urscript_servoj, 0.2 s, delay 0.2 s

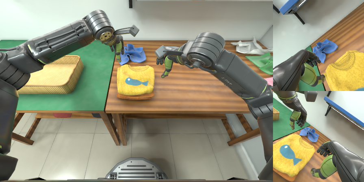R joints 63 39 -49 125 -135 91 -121, 483 -107 155, 16 16 -97, 97 14 18, 56, tips 15 11 124, 21 82 126, 4 82 125, -12 82 122, -28 85 109. L joints 87 29 -77 93 54 -78 61, 589 78 144, 7 -5 -100, -100 6 -7, 41, tips 15 -19 124, 21 -75 126, 4 -74 125, -13 -75 122, -28 -77 110. Torso joints 304. Base. Head 0 52. Camera 98 0 486, 62 0 -78, 0 -100 0
servoj([1.1002, 0.6883, -0.8484, 2.1825, -2.3594, 1.5914, -2.1176]) # right
rq_move(107) # right
set_thumb([0.015, 0.011, 0.124]) # right
set_index([0.021, 0.082, 0.126]) # right
set_middle([0.004, 0.082, 0.125]) # right
set_ring([-0.012, 0.082, 0.122]) # right
set_little([-0.028, 0.085, 0.109]) # right
servoj([1.5233, 0.5126, -1.3452, 1.6301, 0.9443, -1.3692, 1.0596]) # left
rq_move(147) # left
set_thumb([0.015, -0.019, 0.124]) # left
set_index([0.021, -0.075, 0.126]) # left
set_middle([0.004, -0.074, 0.125]) # left
set_ring([-0.013, -0.075, 0.122]) # left
set_little([-0.028, -0.077, 0.110]) # left
set_torso([0.304])
set_base([0.000, 0.000, 0.0000])
set_head([-0.0009, 0.8992])

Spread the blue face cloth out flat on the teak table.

rq_move(108) # right
servoj([1.5219, 0.5348, -1.3321, 1.6240, 0.9609, -1.3399, 1.0177]) # left
rq_move(148) # left
set_thumb([0.015, -0.018, 0.124]) # left
set_ring([-0.013, -0.074, 0.122]) # left
set_base([0.000, 0.000, 0.0001])
set_head([0.0014, 0.8987])
